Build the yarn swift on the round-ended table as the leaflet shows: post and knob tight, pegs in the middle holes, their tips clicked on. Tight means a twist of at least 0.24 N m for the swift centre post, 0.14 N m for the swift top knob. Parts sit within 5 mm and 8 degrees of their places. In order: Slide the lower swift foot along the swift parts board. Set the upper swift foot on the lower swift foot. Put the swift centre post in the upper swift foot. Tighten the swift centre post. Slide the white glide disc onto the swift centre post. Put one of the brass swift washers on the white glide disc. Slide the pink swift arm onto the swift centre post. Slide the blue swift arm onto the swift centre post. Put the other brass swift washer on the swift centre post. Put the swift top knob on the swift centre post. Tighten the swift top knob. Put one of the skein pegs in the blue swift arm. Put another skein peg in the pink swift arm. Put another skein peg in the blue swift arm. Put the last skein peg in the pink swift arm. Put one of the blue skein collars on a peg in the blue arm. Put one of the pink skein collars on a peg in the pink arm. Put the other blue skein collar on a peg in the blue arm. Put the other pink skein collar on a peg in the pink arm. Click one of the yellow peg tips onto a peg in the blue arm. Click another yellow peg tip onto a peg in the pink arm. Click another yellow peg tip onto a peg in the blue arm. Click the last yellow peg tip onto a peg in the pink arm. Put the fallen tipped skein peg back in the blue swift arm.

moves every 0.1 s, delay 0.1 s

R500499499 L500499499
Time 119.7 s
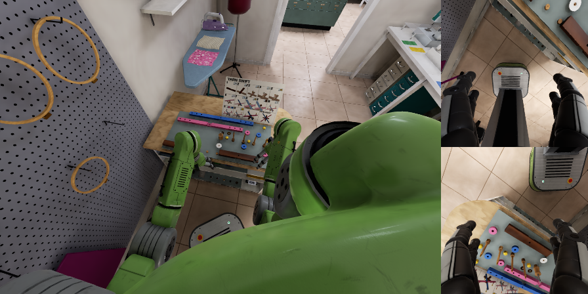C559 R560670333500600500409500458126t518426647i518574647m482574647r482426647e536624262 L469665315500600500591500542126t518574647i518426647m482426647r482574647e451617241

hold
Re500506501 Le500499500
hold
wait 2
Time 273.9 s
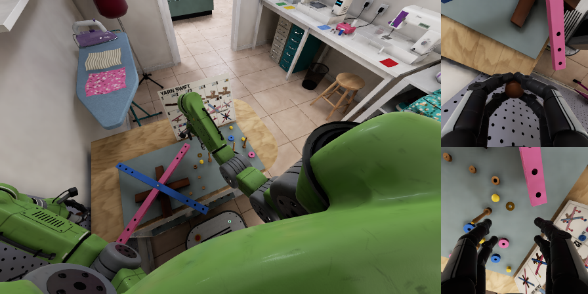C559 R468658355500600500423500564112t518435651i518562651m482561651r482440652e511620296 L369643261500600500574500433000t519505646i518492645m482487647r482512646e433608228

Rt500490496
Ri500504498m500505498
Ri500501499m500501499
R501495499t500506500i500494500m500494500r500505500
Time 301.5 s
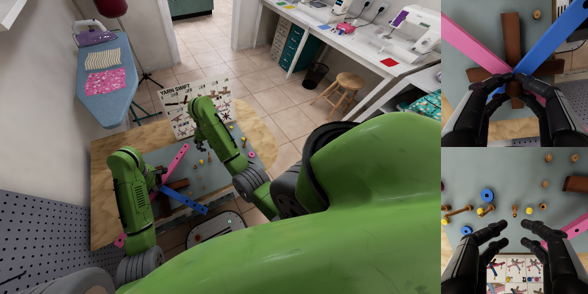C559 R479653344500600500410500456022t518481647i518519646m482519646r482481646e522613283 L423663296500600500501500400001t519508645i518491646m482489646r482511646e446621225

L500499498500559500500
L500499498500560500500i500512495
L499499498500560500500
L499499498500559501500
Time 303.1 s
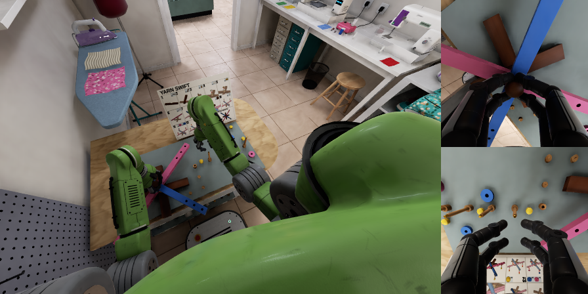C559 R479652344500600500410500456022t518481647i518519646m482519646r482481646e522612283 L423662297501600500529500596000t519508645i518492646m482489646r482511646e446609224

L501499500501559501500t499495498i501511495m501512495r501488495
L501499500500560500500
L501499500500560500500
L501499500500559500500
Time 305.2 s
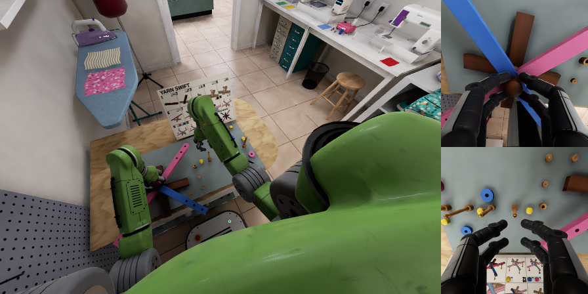C559 R479653344500600500410500456022t518481647i518519646m482519646r482481646e522612283 L423662296501600500573499569017t519516646i518483646m482481647r482518646e446616225

L500499499500440500500t500502500i500499500m500501500
L500499499500440500500i500501500
L501499500499440500500
L501500500499440500500i500501500e499504503
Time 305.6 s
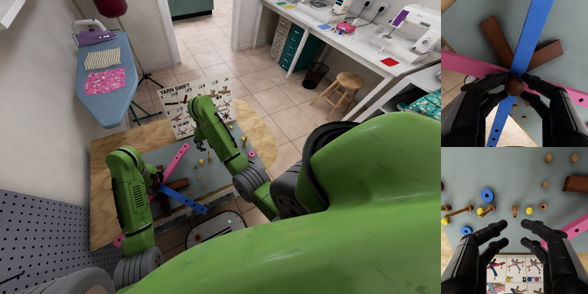C559 R479652344500600500410500456022t518481647i518519646m482519646r482481646e522612283 L423662296500600501494499600022t519518646i518480646m482481647r482519646e445621226

L501500499500440500500i500501500
L500500499500440500500e500501500
L500499499500440499500e500498500
L500499499500440499500e500498501
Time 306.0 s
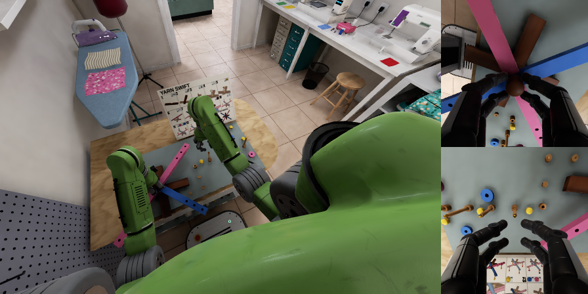C559 R479653344500600500410500456022t518481647i518519646m482519646r482481646e522613283 L423663296500600500420500560021t519518646i518481646m482481647r482518646e445622226

L500500499500440500500e500500501
L501500500500440500500e500500501
L501499499500440500500e500499501
L500499499500440499500e500500501
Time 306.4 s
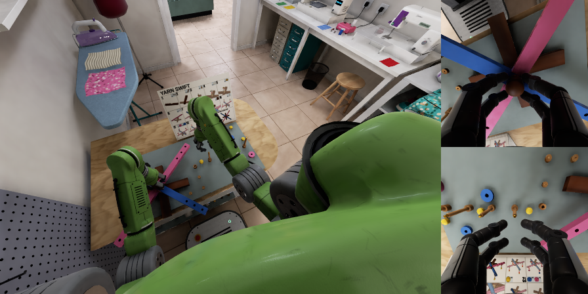C559 R479653344500600500410500456022t518481647i518519646m482519646r482481646e522613283 L423663296500600501403500477021t519518646i518481646m482481647r482518646e445622226

L500499499500440499500e500500501
L500500499500440500500e500500501
L501499499500440500500e500500501
L501499500500440500500e500500501
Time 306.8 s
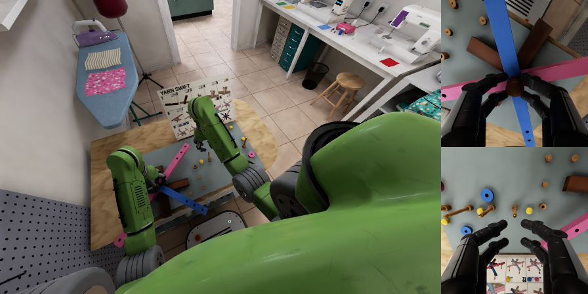C559 R479653344500600500410500456022t518481647i518519646m482519646r482481646e522613283 L423663296500600500455500411021t519518646i518481646m482481647r482518646e445622226

L500499500500440499500e500500501
L500500499500440499500e500500501
L500500499500440500500e500500500
L501499499500440500500
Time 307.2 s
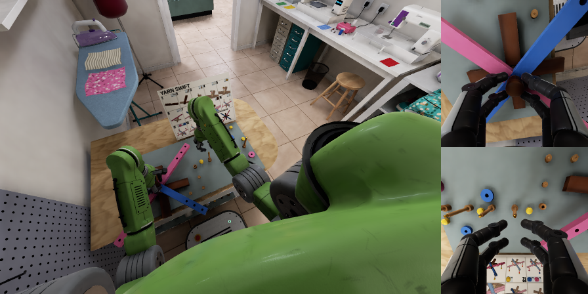C559 R479653344500600500410500456022t518481647i518519646m482519646r482481646e522613283 L423663296501600500539500408021t519518646i518481646m482481647r482518646e445622226

L501499499500440500500
L500499499500444500500
L500499500500464500500
hold
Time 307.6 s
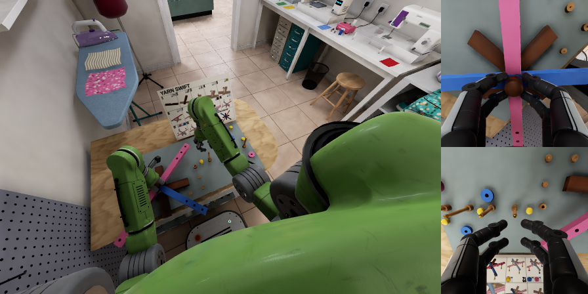C559 R479653344500600500410500456022t518481647i518519646m482519646r482481646e522613283 L423662296500600500594500465021t519518646i518481646m482481647r482518646e445626227

L501500499500498500500
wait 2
Lt500498500i500502500m500503500r500498500
Lt500495500i500505500m500505500r500496500
Lm500505500r500496500
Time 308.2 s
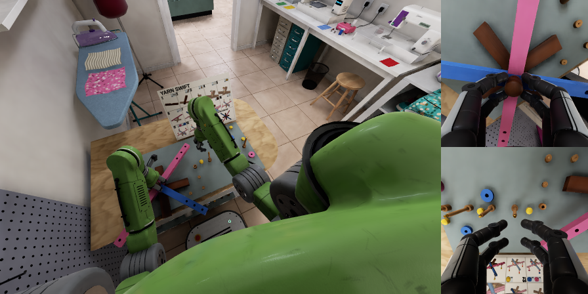C559 R479653344500600500410500456022t518481647i518519646m482519646r482481646e522613283 L423662296500600500595500470019t519517646i518482646m482483647r482518646e445626227

Lt500495500i500505500m500505500r500496500
Lt500495500i500505500m500500499r500496500
L501499499500504500500t500495500i500505500m500499499r500495500
L501500499500523500500t499500500i500505500r500501500
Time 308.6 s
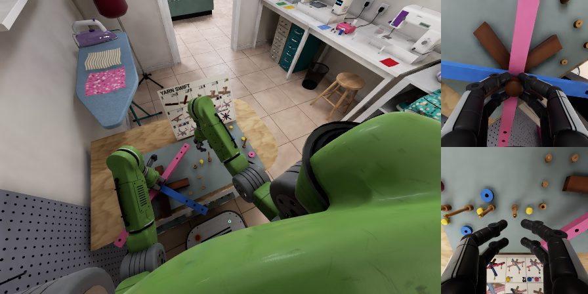C559 R479653344500600500410500456022t518481647i518519646m482519646r482481646e522613283 L423662296500600500595500469008t519511647i518487647m482485647r482514647e445626227

L500500498500544500500t500498499i500504498m500506499r500497499
L500500498500555500500t500495497i500508496m500510497r500491496
L501500498500556500500t500491496i500513493m500515495r500486494
L501500497500556500500
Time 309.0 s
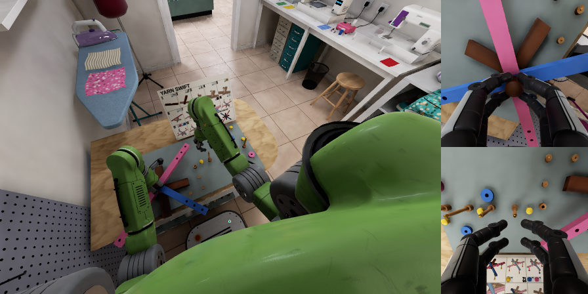C559 R479653344500600500410500456022t518481647i518519646m482519646r482481646e522613283 L423663296500600500559500420004t519509646i518489646m482487646r482512646e445623226

L501499497501557500500
L500499498501557500500i500512495
L500499498500556500500
L499499498500556501500
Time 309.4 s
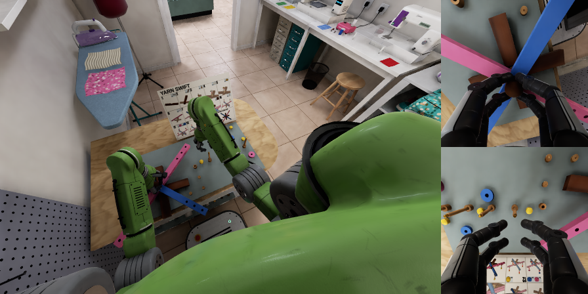C559 R479653344500600500410500456022t518481647i518519646m482519646r482481646e522613283 L423663296501600500482500402002t519508645i518490646m482488646r482511645e446619224

L499499498500557501500
L499499498500557501500
L499499499500556500500
L499499499500556500500
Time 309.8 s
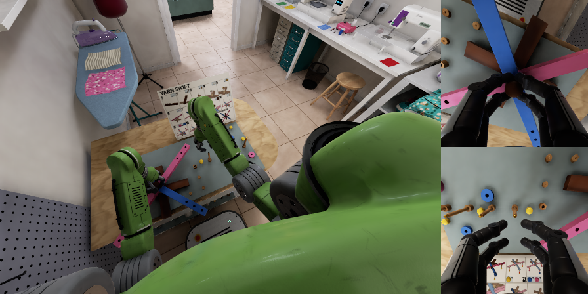C559 R479653344500600500410500456022t518481647i518519646m482519646r482481646e522613283 L423663295500600500416500446002t519508645i518490646m482488646r482511645e446616224

L498499499500556500500
L498499499500557501500
L498499500501557501500e500498500
L499499500501557501500e500502501
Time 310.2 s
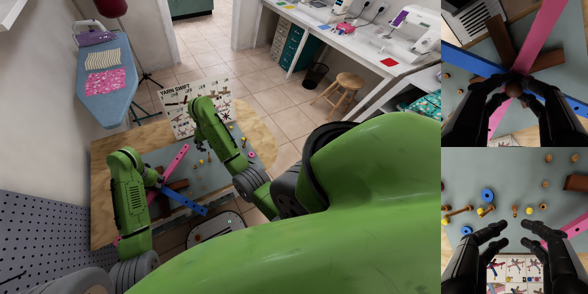C559 R479653344500600500410500456022t518481647i518519646m482519646r482481646e522613283 L422663296500600500403500525002t519507645i518490646m482488646r482511645e446613223

L499499500500556500500
L499499501500556501500
L499499501501557501500
L499499501501557501500
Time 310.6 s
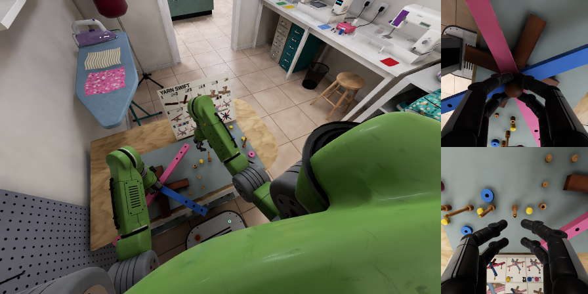C559 R479653344500600500410500456022t518481647i518519646m482519646r482481646e522613283 L422662296500600500452500588002t519507645i518490646m482488646r482510645e446610223

L500499501500556500500
L500499501500556500500
L500499501501557500500
L501499501501557500500
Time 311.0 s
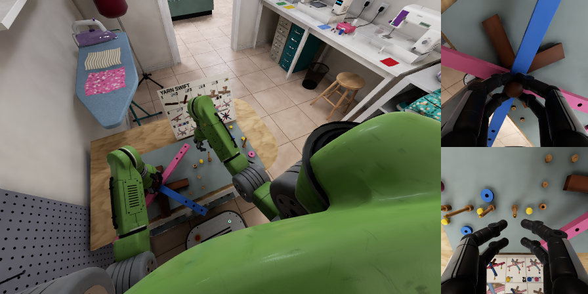C559 R479653344500600500410500456022t518481647i518519646m482519646r482481646e522613283 L422663296501600500531500595002t519507645i518490646m482488646r482510645e446607224

L501499501501557501500
L501499501501557501500
L501499501501556500500
L501499500500556500500
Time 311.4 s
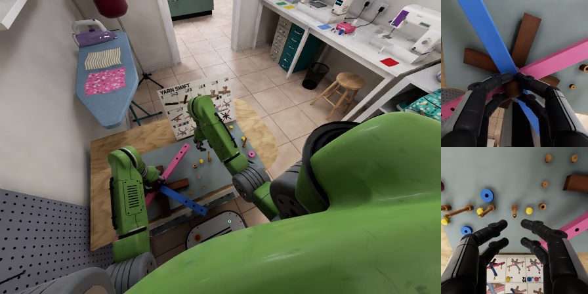C559 R479653344500600500410500456022t518481647i518519646m482519646r482481646e522613284 L423663297500600500591500542001t519507645i518490646m482488646r482510645e446607223

L502499500500553500500
L502499500500534500500
hold
L501499501501502500500
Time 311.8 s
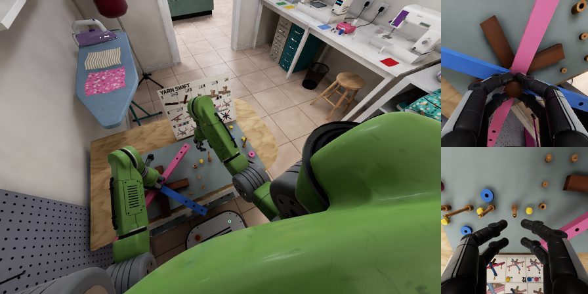C559 R479653344500600500410500456022t518481647i518519646m482519646r482481646e522613283 L423663296500600500599500483001t519507645i518490646m482488646r482510645e446607223

hold
L501499500500500500500
hold
hold
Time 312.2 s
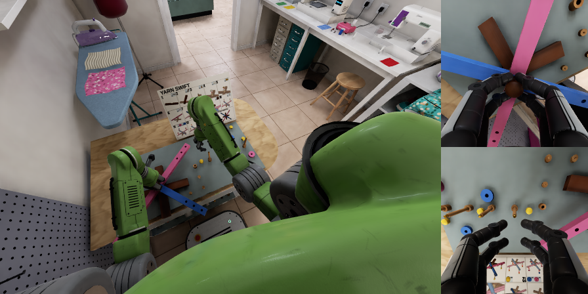C559 R479653344500600500410500456022t518481647i518519646m482519646r482481646e522613284 L423663296500600500598500482001t519507645i518490646m482488646r482511645e446607223

L501499499500500500500
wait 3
L501499500
L502499500t499497498i500508496m500508496r500493497
Lt499504500i500500499m500501499r500500499e500504501
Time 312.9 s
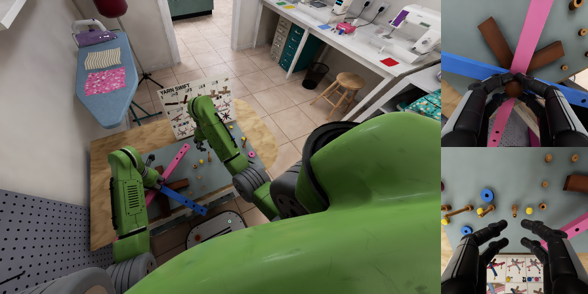C559 R479653344500600500410500456022t518481647i518519646m482519646r482481646e522613283 L423663296500600500598500482001t519507645i518490646m482488646r482511645e446607223

L502499500501496500500t499510501i500493500m500495500r500507501
L501499500500477500500t500511502i500492501m500494501r500508501
L501499500500456499500t500509501i500492501m500494501r500508501
L501499500500446499500t500503501i500495501m500495501r500504501
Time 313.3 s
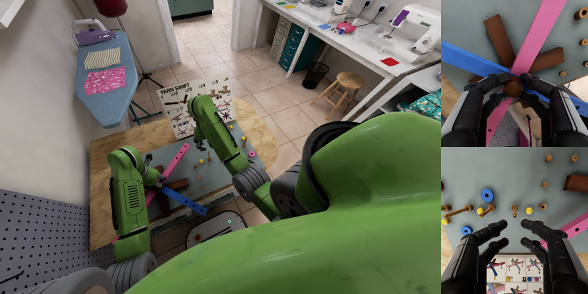C559 R479652344500600500410500456022t518481647i518519646m482519646r482481646e522612283 L423662296500600500599499514020t519519647i518483646m482482646r482518646e446609224

L500499499500444500500i500498500m500499500r500501500
L500499500500444500500t500499500r500499500
L500500499500444500500i500501500m500501500
L500500499499444500500
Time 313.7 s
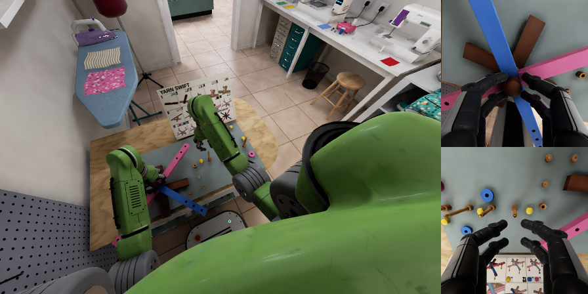C559 R479652344500600500410500456022t518481647i518519646m482519646r482481646e522612283 L423662296500600501558499581022t518519647i518481646m482481647r482519646e446613224

L501499499499444500500
L501499499500444500500
L500500499500444500500
L500500500500443500500
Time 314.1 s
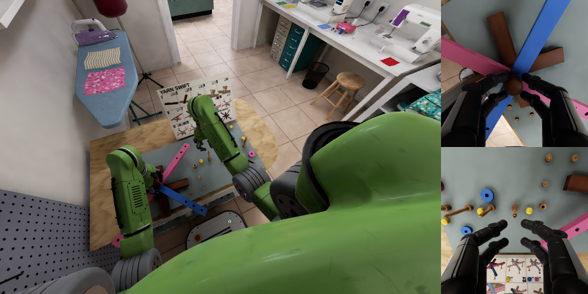C559 R479652344500600500410500456022t518481647i518519646m482519646r482481646e522612283 L423662296500600500481500598021t518519647i518482647m482481647r482518646e446618225

L501499500500444499500
L501499499500444499500
L500500499499444500500e499502502
L500500499499444500500
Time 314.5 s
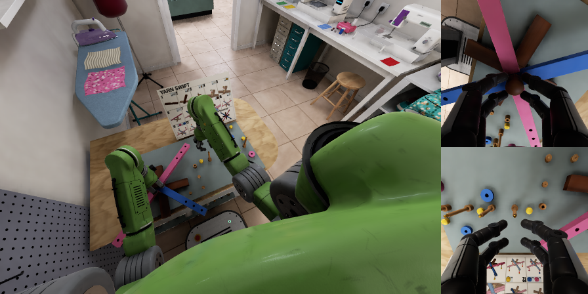C559 R479652344500600500410500456022t518481647i518519646m482519646r482481646e522612283 L423662296500600500415500553021t518519647i518482647m482481647r482518646e445622226

L501499499500444500500e500500501
L501499499500444500500e500499500
L501499499500444499500e500498500
L500500499500444499500e500500501
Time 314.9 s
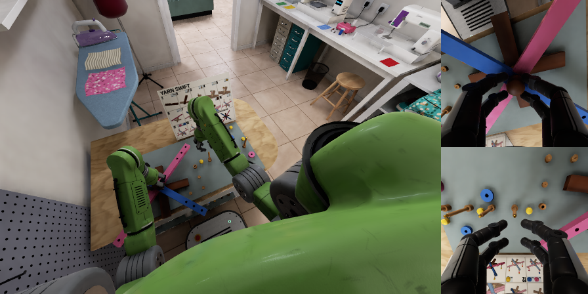C559 R479653344500600500410500456022t518481647i518519646m482519646r482481646e522613283 L423663296500600500403501475021t518519647i518482647m482481647r482518646e445622226

L500500500500444500500e500500501
L500499500500444500500e500499501
L500499499500444500500e500500501
L500499499500443500500e500500501
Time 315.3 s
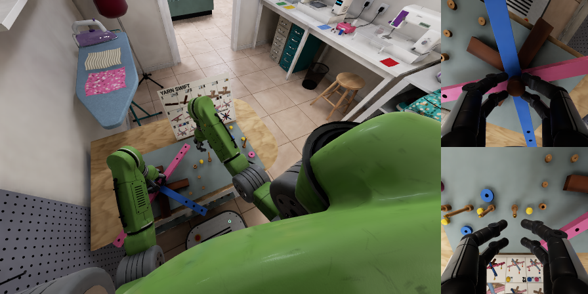C559 R479653344500600500410500456022t518481647i518519646m482519646r482481646e522613283 L423663296500600500452500412021t518519647i518482647m482481647r482518646e445622226

L501499499500443500500e500500501
L501499499500444500500e500499500
L500500499500444499500e500500501
L500500500500444499500e500501501
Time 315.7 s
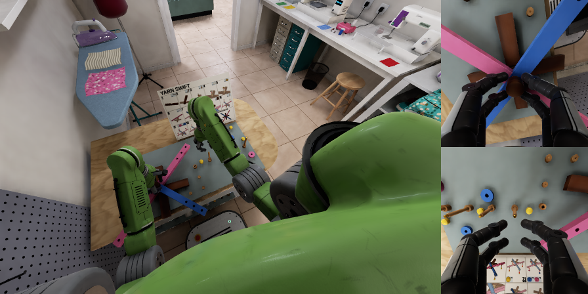C559 R479653344500600500410500456022t518481647i518519646m482519646r482481646e522613283 L423663296500600500531500405021t518519647i518482647m482481647r482518646e445622226

L500499500500444500500
L501499499500444500500
L501500499500447500500
L500500499500466500500
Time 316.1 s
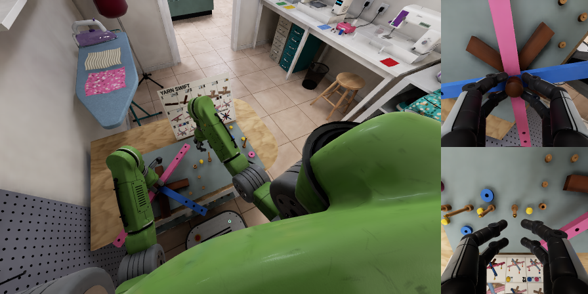C559 R479653344500600500410500456022t518481647i518519646m482519646r482481646e522613283 L423663296501600500590500456021t518519647i518482647m482481647r482518646e445625227

hold
hold
L501499499
Lt500497500i500503500m500503500r500498500
Lt500495500i500505500m500505500r500495500
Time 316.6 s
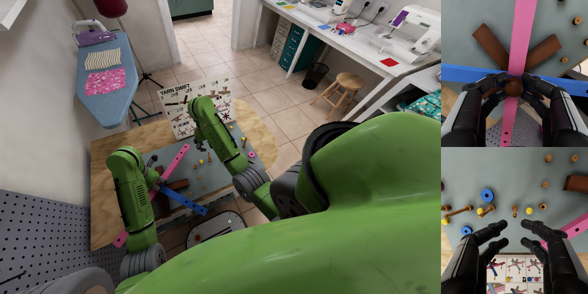C559 R479653344500600500410500456022t518481647i518519646m482519646r482481646e522613283 L423662296500600500594500466020t518518647i518482647m482482647r482518646e445626227

Lt500495500i500505500m500505500
Lt500495500i500505500m500501500r500495500
Lt500495500i500505500m500500499r500499500
Lt500495500i500505500r500501500
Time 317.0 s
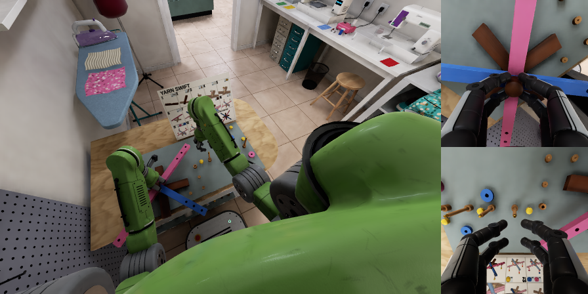C559 R479653344500600500410500456022t518481647i518519646m482519646r482481646e522613283 L423662296500600500594500466008t518511647i518488647m482483647r482514647e445626227

L500499500500504500500t500495500i500506500r500501500
L501500499500524500500t500500499i500506500
L501500498500546500500t500499499i500502499r500498499
L501500498500557500500t500496498i500506496m500506498r500492497
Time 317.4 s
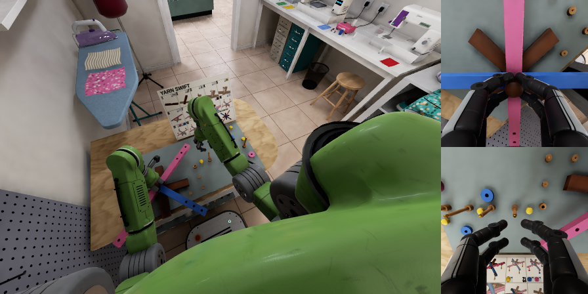C559 R479653344500600500410500456022t518481647i518519646m482519646r482481646e522613283 L423663296501600500578499437002t519509646i518491648m482483646r482516647e445624227

L501500498500559500500t500492497i500511494m500511496r500487495
L501499498500560500500t500491496i500514493m500513495r500486494
L500499498500560500500i500513494r500487495
L500499498501560500500
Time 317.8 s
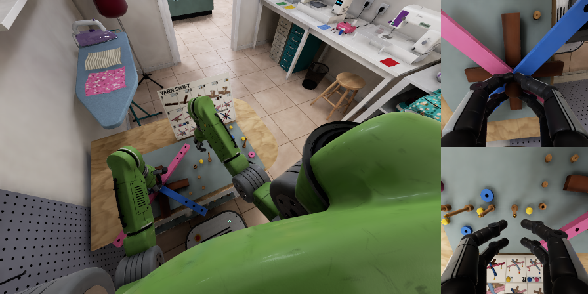C559 R479653344500600500410500456022t518481647i518519646m482519646r482481646e522613283 L423663296501600499503499400000t519505645i518492646m482485646r482513646e446621225

L500499498501559500500
L500499498500559500500
L499499498500559501500
L499499498500560501500
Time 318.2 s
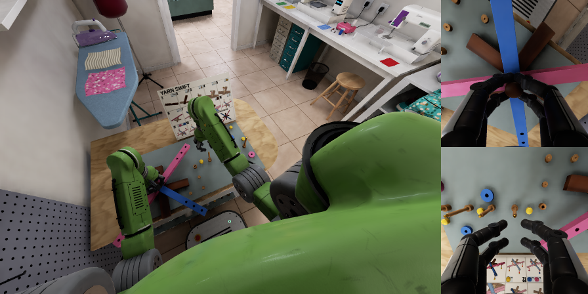C559 R479653344500600500410500456022t518481647i518519646m482519646r482481646e522613283 L423663295500600500426500433000t519505645i518492646m482485645r482512646e446617224

L499499499500560500500
L499499499500559500500
L499499499500559500500e500497500
L499499499500560501500
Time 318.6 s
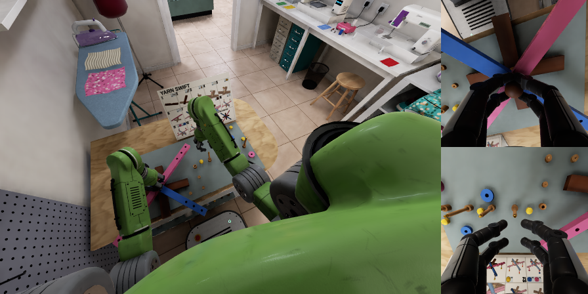C559 R479653344500600500410500456022t518481647i518519646m482519646r482481646e522613283 L422663295500600500401500513000t519505645i518492646m482486645r482513646e446613223

L499499500500559501500e500499500
L499499500500559500500e500501501
L499499500500560500500e500502501
L500499500501560500500e500500501
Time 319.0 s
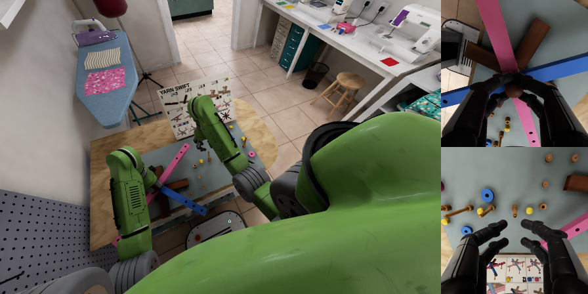C559 R479652344500600500410500456022t518481647i518519646m482519646r482481646e522612283 L422662296500600500445500583000t519505645i518492646m482486645r482513646e446613224

L500499500501559500500e500500501
L500499501500559500500e500500501
L501499501500560501500e499500502
L501499500500560500500e500500501
